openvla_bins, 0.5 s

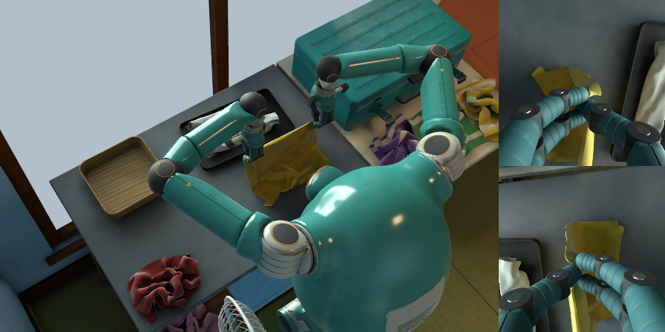R 209 -138 1867, -3 53 85, 52 73 -44, 0, tips 0 -9 146, 12 3 147, -12 3 147. L 2 -33 1796, -3 52 85, -52 -74 43, 0, tips 0 4 146, 12 -2 147, -12 -2 147. Base. Camera 2466, 2 -52 -85

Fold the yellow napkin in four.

112 121 164 128 128 128 0 128 128 128 128 128 128 128 128 128 112 121 164 128 128 128 0 128 128 128 128 128 128 128 128 128 128 128 128
